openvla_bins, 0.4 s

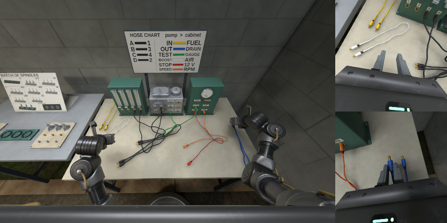R 461 71 789, -1 11 99, 100 0 1, 13. L -342 146 646, -18 6 98, 98 -8 18, 31. Base. Head 0 48. Camera 718, 0 -67 -74

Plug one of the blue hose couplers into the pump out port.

105 99 102 129 129 127 0 128 128 128 128 128 128 73 128 128 128 128 128
